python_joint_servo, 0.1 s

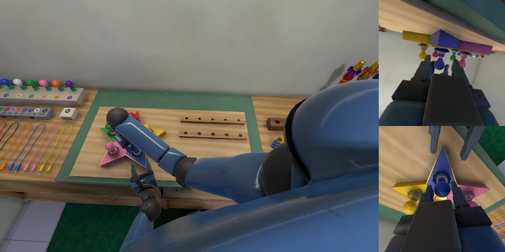R joints -26 28 79 0 -107 -170, 543 13 897, 0 0 -100, -29 96 0, 47. L joints -46 -17 99 109 41 81, 459 21 862, 95 -9 -31, 10 100 0, 54. Torso joints 701. Base. Camera 93 -34 1617, 49 -27 -83, -48 -88 0
right.servo_j([-0.458, 0.482, 1.382, 0.002, -1.864, -2.974])
right.gripper.move(0.047)
left.servo_j([-0.806, -0.290, 1.729, 1.896, 0.713, 1.407])
left.gripper.move(0.054)
torso.move(0.701)
base.move(0.000, 0.000, 0.000)

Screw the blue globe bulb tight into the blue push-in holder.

right.gripper.move(0.030)
